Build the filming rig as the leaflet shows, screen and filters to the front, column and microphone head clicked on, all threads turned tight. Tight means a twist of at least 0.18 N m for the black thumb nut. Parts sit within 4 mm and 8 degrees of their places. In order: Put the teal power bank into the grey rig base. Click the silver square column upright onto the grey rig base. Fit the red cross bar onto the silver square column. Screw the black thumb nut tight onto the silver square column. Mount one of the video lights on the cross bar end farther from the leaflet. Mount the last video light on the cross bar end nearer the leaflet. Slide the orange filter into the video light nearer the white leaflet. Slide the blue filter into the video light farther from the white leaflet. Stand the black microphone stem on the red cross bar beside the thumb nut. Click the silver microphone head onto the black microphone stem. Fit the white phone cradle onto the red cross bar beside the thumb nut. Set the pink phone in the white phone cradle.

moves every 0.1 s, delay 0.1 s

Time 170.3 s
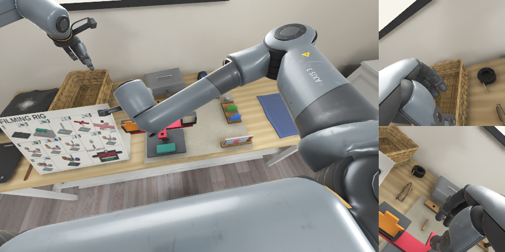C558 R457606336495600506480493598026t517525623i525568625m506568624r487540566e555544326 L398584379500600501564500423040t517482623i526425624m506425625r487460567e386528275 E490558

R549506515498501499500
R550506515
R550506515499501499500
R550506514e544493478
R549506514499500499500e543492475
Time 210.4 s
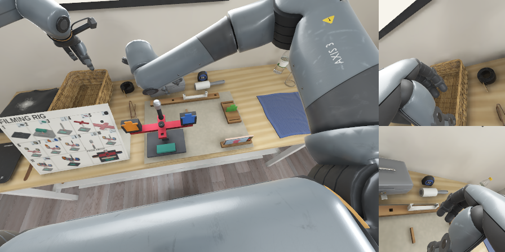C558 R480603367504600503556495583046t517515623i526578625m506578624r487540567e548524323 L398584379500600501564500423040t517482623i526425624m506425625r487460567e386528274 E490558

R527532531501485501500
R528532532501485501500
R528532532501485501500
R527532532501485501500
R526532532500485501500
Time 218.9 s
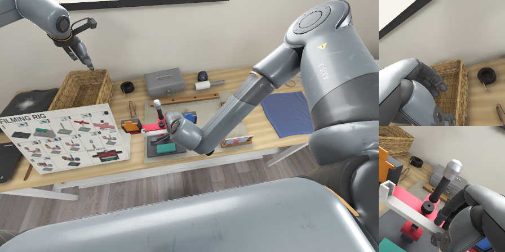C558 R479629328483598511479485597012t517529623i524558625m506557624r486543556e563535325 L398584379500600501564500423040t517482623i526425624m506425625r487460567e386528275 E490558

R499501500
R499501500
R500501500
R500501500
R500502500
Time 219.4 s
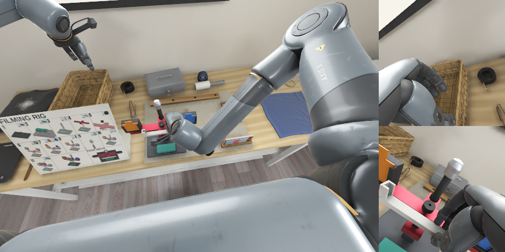C558 R479630329483598511479485597012t517529623i524558625m506557624r486543556e563536325 L398584379500600501564500423040t517482623i526425624m506425625r487460567e386528275 E490558

hold
hold
hold
R499503499500501497500
R499506499500501495500t504529489i499484493m500486492
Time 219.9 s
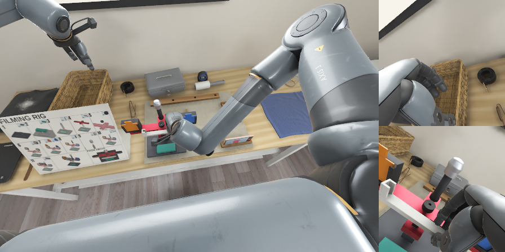C558 R479630329483598511479486597012t517529623i524558625m506557624r486543556e563537325 L398584379500600501564500423040t517482623i526425624m506425625r487460567e386528275 E490558

R499506500
R499505500
R499504499
R498503499 L499500500
hold
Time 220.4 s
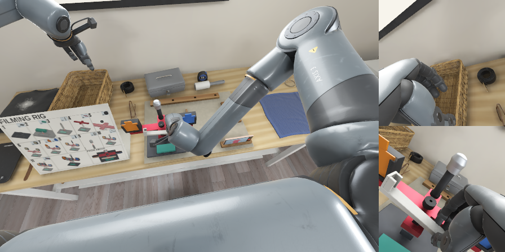C558 R479632329487598511479486597012t517529623i524558624m506557625r486543556e560538325 L398584379500600501564501423040t517482623i526425624m506425625r487460567e386528275 E490558

hold
R498499499
R499496500500500499500e498493500
R498494500499500495500
R497494500499501491500 L499500499
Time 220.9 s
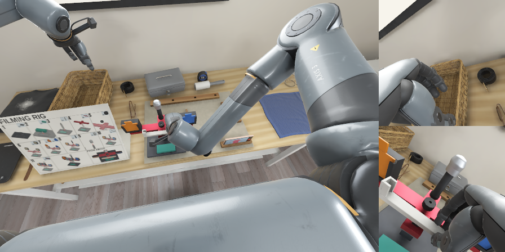C558 R479631329488599511479487597012t517529623i524558624m506557624r486543556e560537325 L398584379500600501564500423040t517482623i526425624m506425625r487460567e386528275 E490558

R498493500500501490500 L500500500
R499493499500501491500
hold
R500499500
hold
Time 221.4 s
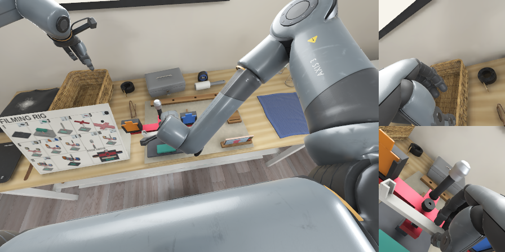C558 R479628329501599510479490597012t517529623i524558624m506557624r486543556e554532325 L398584379500600501564500423040t517482623i526425624m506425625r487460567e386528275 E490558

hold
R501500501499500503500
R502500501499499507500
R502501501499499509500e515503499
R502502500499499508500
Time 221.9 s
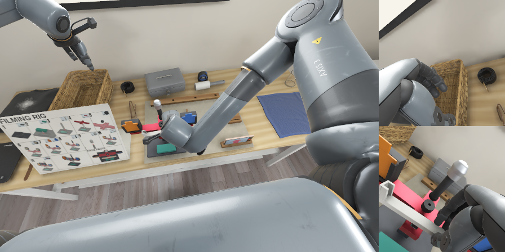C558 R479628329495599509479490597012t517529623i524557624m506557624r486543556e557533325 L398584379500600501564500423040t517482623i526425624m506425625r487460567e386528275 E490558

R502501500500499505500
R500500500500500502500
hold
hold
R501500499500499502500
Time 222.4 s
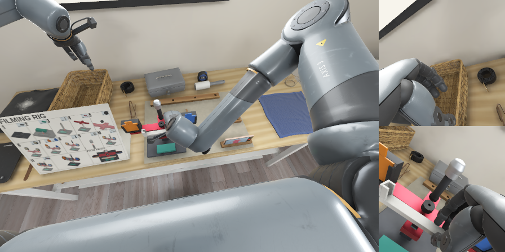C558 R479629329488599508479489597012t517529623i524557624m506557624r486543556e561534325 L398584379500600501564500423040t517482623i526425624m506425625r487460567e386528275 E490558

R502500499500499504500
hold
hold
R499501500
hold
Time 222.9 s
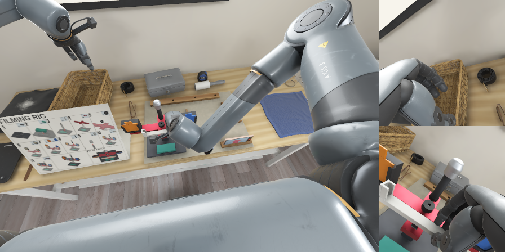C558 R479629329485598508479489597012t517529623i524557624m506557624r486543556e563535325 L398584379500600501564500423040t517482623i526425624m506425625r487460567e386528275 E490558

R500501500
R501502500
hold
R500501500
hold
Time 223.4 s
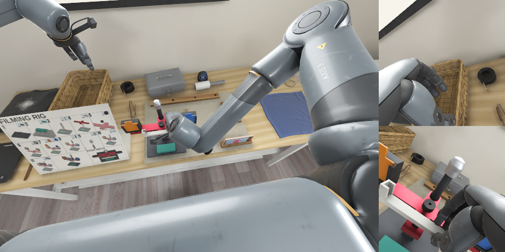C558 R479630329485598508479488597012t517529623i524557624m506557624r486543556e563535325 L398584379500600501564500423040t517482623i526425624m506425625r487460567e386528275 E490558

hold
R500500499
hold
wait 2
R500500500501500501500
hold
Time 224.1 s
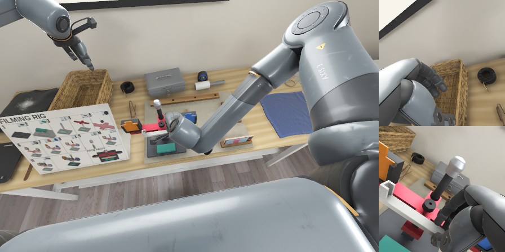C558 R479630329485599508479488597012t517529623i524557624m506557624r486543556e563536325 L398584379500600501564500423040t517482623i526425624m506425625r487460567e386528275 E490558

R501501500
R500502500
R500502500
R500502500
R500502500
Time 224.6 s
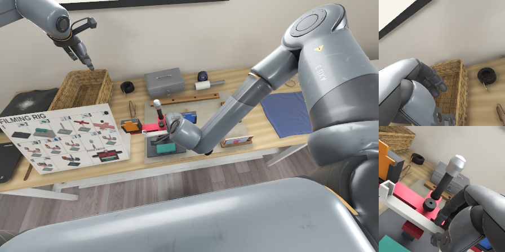C558 R479631329484598509479488597012t517529623i524557624m506557624r486543556e563537325 L398584379500600501564500423040t517482623i526425624m506425625r487460567e386528275 E490558

R500502500
R500502500
R500503500
hold
hold
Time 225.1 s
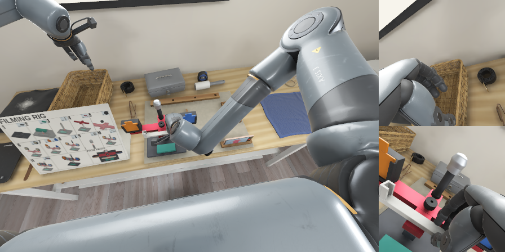C558 R479632329484598509479487597012t517529623i524557624m506557624r486543556e563538325 L398584379500600501564500423040t517482623i526425624m506425625r487460567e386528275 E490558

hold
Rt501516496i499492498m500493497
Rt499500500i500499500m500499500
Rt500499500i500501500m500501500
Rt500499500i500502500m500502500
Rt500499499i500502499m500502499
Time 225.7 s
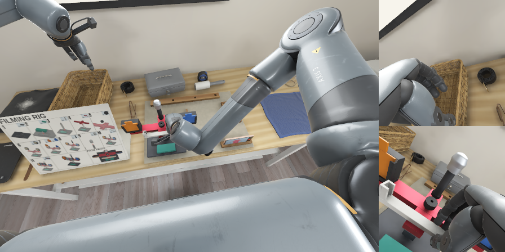C558 R479632329484598509479487597016t517526623i525559625m506558625r486543556e563538325 L398584379500600501564500423040t517482623i526425624m506425625r487460567e386528275 E490558

Rt500498500i500503500m500503500
Rt500492500i501510500m500511500r500498504
Rt500492500i501512500m500513500r500497506
Rt500495500i501510500m500511500r500498507
Rt500499500r500499506
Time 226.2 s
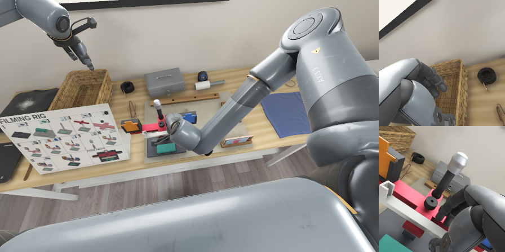C558 R479633329484598509479487597034t517519623i526570624m506570624r487541560e563538325 L398584379500600501564500423040t517482623i526425624m506425625r487460567e386528275 E490558

Rt500501500r500500505
hold
hold
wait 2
R500499500
R500495500e498495499
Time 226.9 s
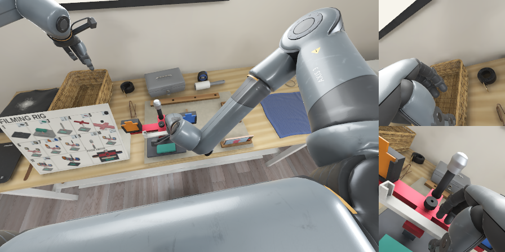C558 R479632329484598509479487597037t517520623i526573624m506573624r487540566e563538325 L398584379500600501564500423040t517482623i526425624m506425625r487460567e386528275 E490558

R500487500e503488499
R500478500e505483497
R499471500e508478496
R497467503e506476494
R493464507e504474493
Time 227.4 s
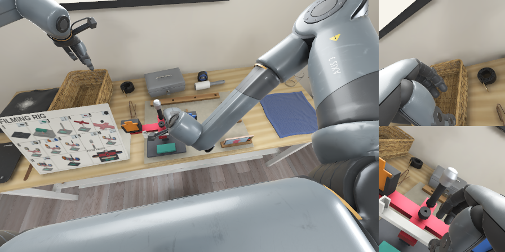C558 R479622329484598509479487597037t517520623i526573624m506573624r487540566e564531324 L398584379500600501564500423040t517482623i526425624m506425625r487460567e386528275 E490558

R491464508e503475493
R491463508e504475492
R496464509e508476490
R502467510500500499500
R510476513499500499500
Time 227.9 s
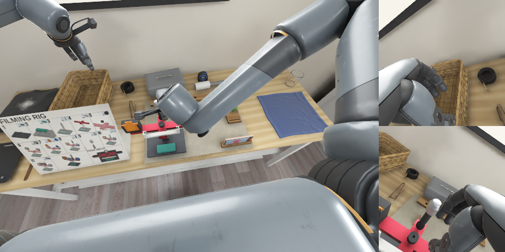C558 R476602334484598509479488597037t517520623i526573624m506573624r487540566e568517319 L398584379500600501564500423040t517482623i526425624m506425625r487460567e386528275 E490558

R518490517499501498500
R523503518499501498500
R526513517499501498500e520505494
R527517517499501498500e520507494
R529519515e521510494
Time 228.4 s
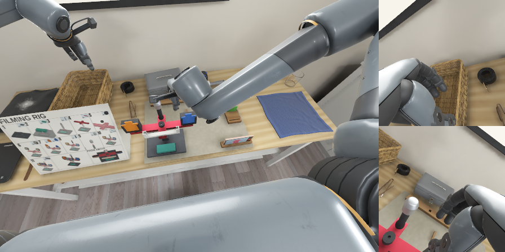C558 R487601343488599507480490597037t517520623i526573624m506573624r487540566e578515314 L398584379500600501564500423040t517482623i526425624m506425625r487460567e386528275 E490558

R531521513499501499500
R533521513499501498500
R536520512
R538520510499500499500e525509485
R539521507498501498500e526512484
